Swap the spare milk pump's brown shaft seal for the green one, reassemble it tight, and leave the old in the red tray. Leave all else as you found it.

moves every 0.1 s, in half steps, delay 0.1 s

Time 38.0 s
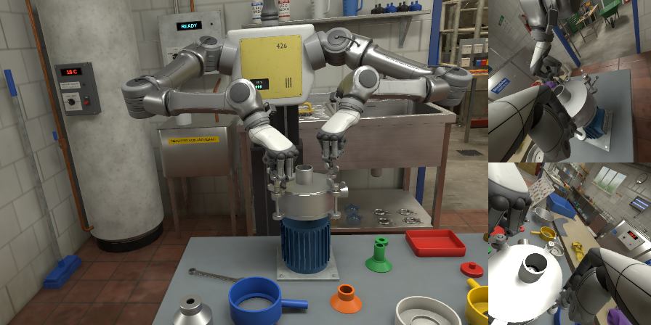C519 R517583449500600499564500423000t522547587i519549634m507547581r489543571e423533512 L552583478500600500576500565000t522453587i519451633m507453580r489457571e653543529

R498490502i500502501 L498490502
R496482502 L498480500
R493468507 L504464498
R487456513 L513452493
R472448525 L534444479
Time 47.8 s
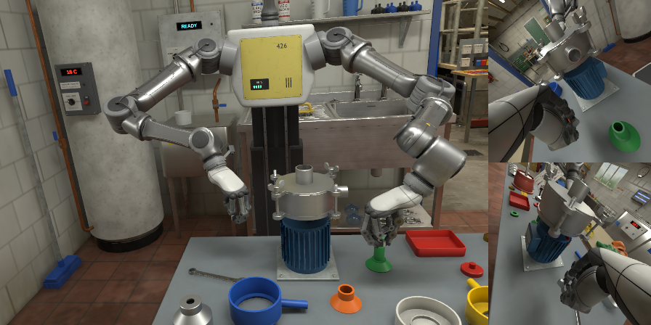C519 R486620474500600501563501422009t516537634i526563636m506560634r489546560e397551540 L574621436499600501600501495009t516463634i525440635m507436635r489453560e629549511

R496596502t500516495 L504588502498504498500t500485495
R500578502t500516495 L502572502t499485495
R500558502t500516495 L502556502t499485495
R500542502t500516495 L500540502t499485495
R500528502t499513496i498489496m501497499 L500526502t499485495i499506498
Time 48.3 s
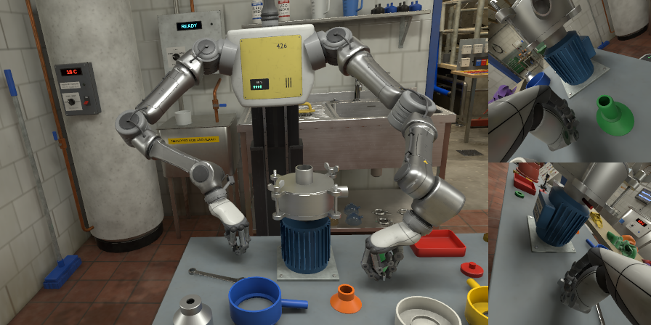C519 R485642474499600500564500423009t516537634i525564636m506560635r489546560e402564545 L575642436500600500600500491009t516463634i525440635m507436635r489453560e616558509

R502516502t499511496i498490496m501498499 L500514502t499485495
R500508502500500500500t499511496i499491497 L500506504t499485495
Rt499514496 Lt499486495
Rt500516495i498490496m500497498 Lt499486495
Rt500518494i498490496m499496498 Lt499486495
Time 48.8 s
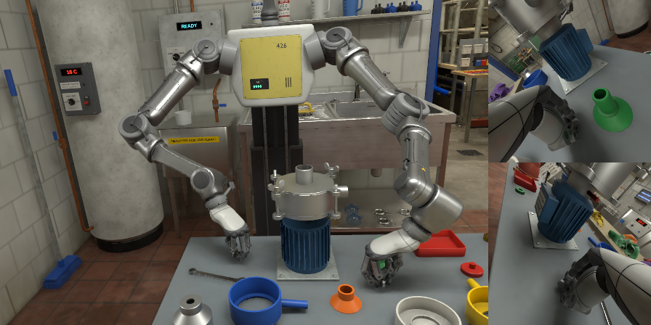C519 R485646474500600499564499423010t516536634i526562636m507560635r489546560e404567545 L575646436500600500600500491009t516463634i526440635m507436635r489453560e612560508

Rt500517494 Lt499485495i499505498
Rt500509498i499494499m500498500 Lt499493498i499503499m500505498
Rt500499500i500499500m501500500 Lt500499500i500499500m500501500
Ri500501500m501501500 Lt500501500m500499500
Rt500499500m500501500 Li500499500
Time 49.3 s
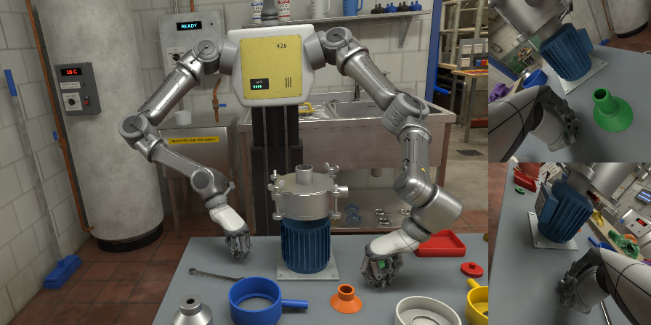C519 R485646474500600499564499423010t516535634i526562636m507561635r489546560e404567545 L575646436500600500600500491009t516463634i526440635m507436635r489453560e612560508

Rt500499500i500502500m500502500 Lt500501500i500499500m500499500
Rt500498500i500502500 Lt500502500i500498500m500499500
Rt499494500i500506500m500506500r500500501 Lt499506500i500494500m500495500
Rt498490500i500512500m500512500r500498505 Lt498512500i501486500m500490500r500502505
Rt498486500i500515500m500514500r500499506 Lt498515501i500483501m500487501
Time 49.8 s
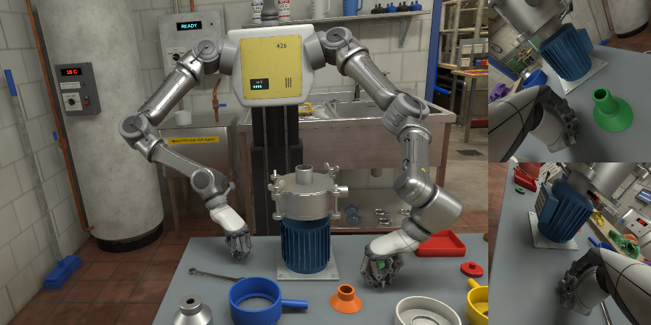C519 R485646474500600500564500423014t516534633i526564635m507564635r489546560e404567545 L575646436500600500600500491012t516464633i526438634m507433635r489453560e612560508

Rt498486501i499515500r500499506 Lt497515501i499484501m500488501r500501506
Rt498488501i499511501m500506501r500499506 L500504504t498511501i499488501m500492501r500501506
Rt499496501i500505501m500502501r500499505 Lt499507501r500501505
Rt500501501i500499501m500499501 Lt500498501i500500501m500501501r500502504
Rt500503501i501497501 Lt501496501m500503501r500501502
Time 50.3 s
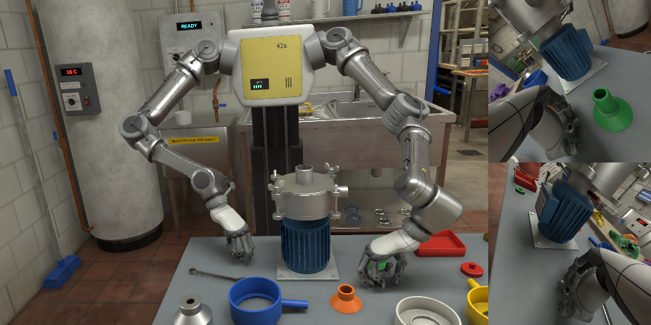C519 R485646474500600499564500423040t514523633i525580635m507577635r489544570e404567545 L575646436500600500600500491042t514479634i525420635m506421635r489456569e612560508

Ri501496500m500498500 Lt501495500i501504500m500504500
Rt500503500i500498500 Lt500497500i501501500m500501500
Rt501510498i499495499m500495498r500500499 Lt501490498i500504499m500503499r500500499
Rt501517496i499493498m500492497r500500497 Lt501483497i499507499m500506498r500500497
Rt502519496i499492499m500492498 Lt502480496i499508499m500507498
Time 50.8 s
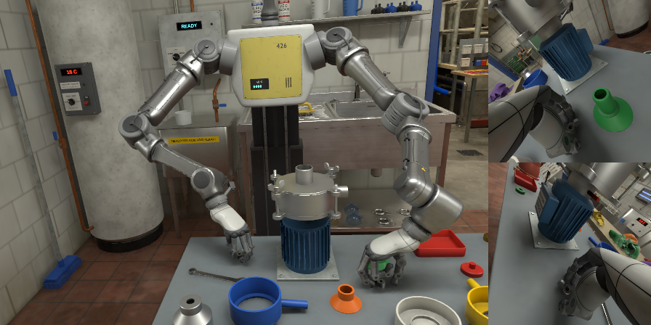C519 R485646474500600500564500423035t514525634i525577635m507574635r489544571e404566545 L575646436501600500600499491038t514477634i526422635m506424635r489457571e612560508

Rt500511497i499493499m500496499r500500497 Lt501486497i499508499m500506499r500500497
Rt498488503i501502502m500507503r500500503 Lt498510502i500500501m500496502r500500503
Rt497483503 Lt497515503m500494502
R496502504t497485503i501504501 L504500504t497515502i501497501e495492492
R498496504i501504501r500500501 L502494504i501497501
